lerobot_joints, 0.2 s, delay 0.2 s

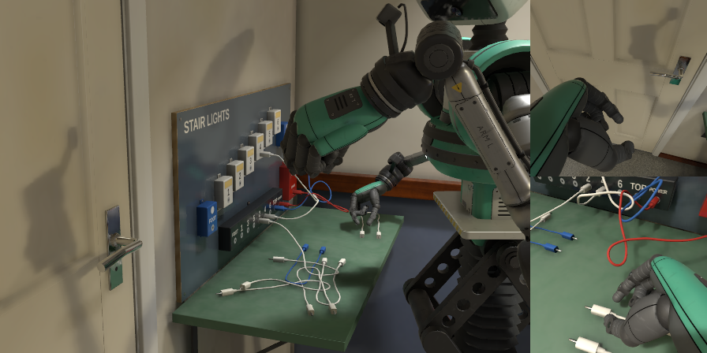R joints 134 134 -140 66 123 -69 -55, 174 -575 839, 6 58 -81, 100 -10 0, 8, tips 15 30 124, 16 63 124, 6 44 74, -10 40 66, -21 39 59. L joints -4 49 57 121 85 -101 33, 337 422 1219, 15 -56 -81, -96 -27 1, 14, tips 15 -26 124, 15 -67 125, 6 -43 74, -10 -41 66, -21 -39 60. Torso joints 356. Base. Camera 342 1215 1389, 7 -97 -23, -100 -7 1
{"right_j1.pos": 134.0, "right_j2.pos": 133.9, "right_j3.pos": -139.7, "right_j4.pos": 65.8, "right_j5.pos": 123.2, "right_j6.pos": -69.1, "right_j7.pos": -55.5, "right_grip.pos": 9, "right_thumb_x.pos": 15.4, "right_thumb_y.pos": 29.8, "right_thumb_z.pos": 123.5, "right_index_x.pos": 15.9, "right_index_y.pos": 63.1, "right_index_z.pos": 124.5, "right_middle_x.pos": 6.3, "right_middle_y.pos": 43.6, "right_middle_z.pos": 74.1, "right_ring_x.pos": -10.0, "right_ring_y.pos": 40.2, "right_ring_z.pos": 65.5, "right_little_x.pos": -21.4, "right_little_y.pos": 39.2, "right_little_z.pos": 59.2, "left_j1.pos": -3.8, "left_j2.pos": 48.6, "left_j3.pos": 57.5, "left_j4.pos": 120.8, "left_j5.pos": 85.0, "left_j6.pos": -100.9, "left_j7.pos": 33.0, "left_grip.pos": 15, "left_thumb_x.pos": 14.7, "left_thumb_y.pos": -26.1, "left_thumb_z.pos": 124.2, "left_index_x.pos": 15.0, "left_index_y.pos": -67.2, "left_index_z.pos": 125.4, "left_middle_x.pos": 6.0, "left_middle_y.pos": -43.4, "left_middle_z.pos": 74.4, "left_ring_x.pos": -9.6, "left_ring_y.pos": -40.5, "left_ring_z.pos": 66.2, "left_little_x.pos": -21.4, "left_little_y.pos": -39.1, "left_little_z.pos": 59.7, "t1.pos": 355.7, "forward.pos": 0.0, "left.pos": 0.0, "turn_left.pos": 0.0}

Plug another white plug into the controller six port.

{"right_j1.pos": 136.8, "right_j2.pos": 135.5, "right_j3.pos": -143.4, "right_j4.pos": 65.8, "right_j5.pos": 122.0, "right_j6.pos": -67.1, "right_j7.pos": -56.6, "right_grip.pos": 9, "right_thumb_x.pos": 15.5, "right_thumb_y.pos": 28.6, "right_thumb_z.pos": 124.6, "right_index_x.pos": 15.2, "right_index_y.pos": 65.6, "right_index_z.pos": 125.7, "right_middle_x.pos": 6.4, "right_middle_y.pos": 43.6, "right_middle_z.pos": 73.8, "right_ring_x.pos": -10.0, "right_ring_y.pos": 40.1, "right_ring_z.pos": 66.3, "right_little_x.pos": -21.5, "right_little_y.pos": 39.2, "right_little_z.pos": 60.0, "left_j1.pos": -3.8, "left_j2.pos": 48.6, "left_j3.pos": 57.4, "left_j4.pos": 120.8, "left_j5.pos": 85.0, "left_j6.pos": -100.9, "left_j7.pos": 33.0, "left_grip.pos": 15, "left_thumb_x.pos": 14.4, "left_thumb_y.pos": -26.7, "left_thumb_z.pos": 124.5, "left_index_x.pos": 14.7, "left_index_y.pos": -67.7, "left_index_z.pos": 125.5, "left_middle_x.pos": 5.8, "left_middle_y.pos": -43.4, "left_middle_z.pos": 74.4, "left_ring_x.pos": -9.7, "left_ring_y.pos": -40.8, "left_ring_z.pos": 66.3, "left_little_x.pos": -21.1, "left_little_y.pos": -39.1, "left_little_z.pos": 59.0, "t1.pos": 355.7, "forward.pos": 0.0, "left.pos": 0.0, "turn_left.pos": 0.0}
